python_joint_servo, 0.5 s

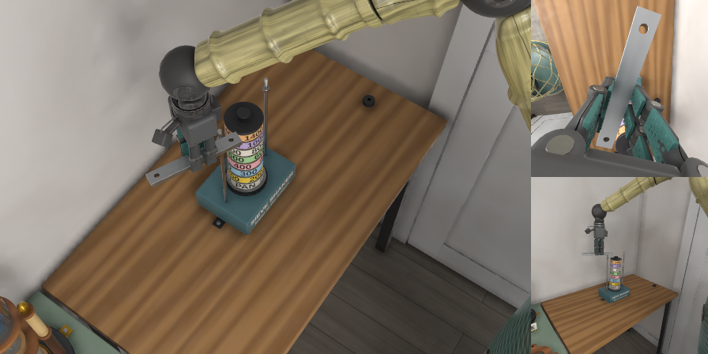R joints 147 12 14 94 -22 -58 -31, 784 -210 367, 0 0 -100, 75 -66 0, 26. Torso joints 610. Camera 444 425 1458, 16 -49 -86, -95 -32 0
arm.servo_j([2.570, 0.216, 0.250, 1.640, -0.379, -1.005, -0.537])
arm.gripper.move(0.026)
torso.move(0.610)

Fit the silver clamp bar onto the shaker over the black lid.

arm.servo_j([2.664, 0.388, 0.248, 1.657, -0.510, -1.126, -0.898])
arm.gripper.move(0.010)
